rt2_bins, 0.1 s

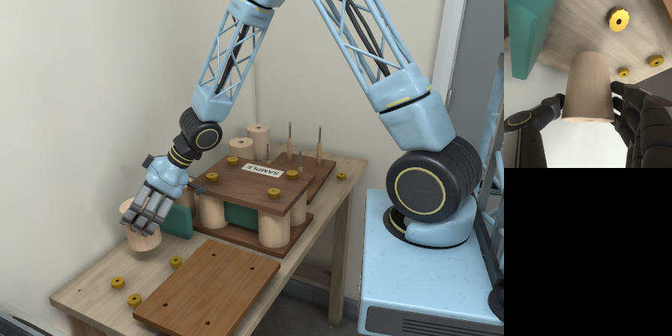R 719 -57 136, 58 20 -79, -32 95 1, 78, tips 0 -50 176, 30 46 178, 0 50 178, -30 44 178. Base. Camera 197 785 754, 23 -85 -47, -97 -25 -3

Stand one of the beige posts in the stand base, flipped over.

0 124 126 132 126 136 120 150 128 128 128 128 128 128 128 128 128 128 128 128 128 128 128
